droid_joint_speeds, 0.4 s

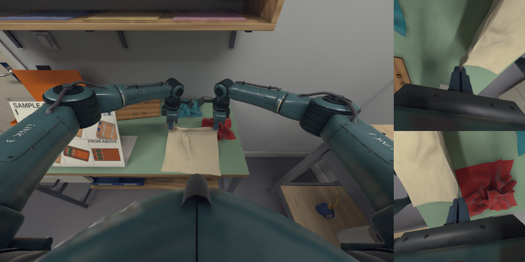R joints 79 19 -92 66 85 -79 -40, 557 -92 109, 0 6 -100, 100 -5 0, 2. L joints 84 13 -103 58 85 -85 -34, 563 132 108, -4 21 -98, -99 -16 1, 3. Torso joints 471. Base. Head 0 48. Camera 108 0 577, 67 0 -74, 0 -100 0

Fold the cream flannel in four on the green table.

[0.00, -0.11, 0.03, -0.27, 0.02, -0.01, -0.17, 1.00, -0.01, -0.06, 0.01, -0.13, 0.00, 0.00, -0.08, 0.98, 0.000, 0.000, 0.000, 0.000, 0.00, 0.00]
